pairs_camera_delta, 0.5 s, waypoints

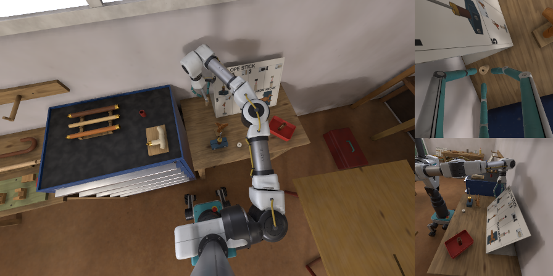R -16 -262 966, 19 23 95, -61 79 -6, 40, tips 0 -26 199, 23 13 199, -23 13 199. Base. Camera 1711, 0 -36 -93

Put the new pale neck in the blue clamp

position x=+10 y=+12 z=+48 rotation rx=+0.2 ry=+0.0 rz=+0.0 grip=+4 thumb thumb_x=+0 thumb_y=-2 thumb_z=+0 index index_x=+2 index_y=+1 index_z=+0 middle middle_x=-2 middle_y=+1 middle_z=+0 | base forward=+0 left=+0 turn_left=+0.0
